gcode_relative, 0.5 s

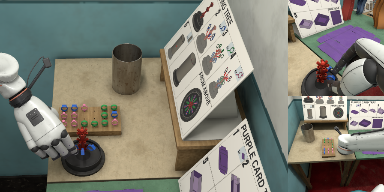R 514 -81 85, 42 -7 -91, -8 -100 4, 7, tips 22 47 176, 22 87 179, 9 62 104, -14 57 93, -31 56 83. Base. Camera 134 -906 1157, 44 57 -69, 83 -56 6

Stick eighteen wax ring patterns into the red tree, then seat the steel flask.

G91 G1 X-14.0 Y0.2 Z14.4 A0.0 B0.0 C0.0 S3.0
M100 (thumb) -0.1 2.1 -0.2
M100 (index) 0.2 -3.5 -0.2
M100 (middle) -0.8 -0.8 1.2
M100 (ring) 0.1 -0.1 -1.2
M100 (little) 0.5 -0.5 2.4
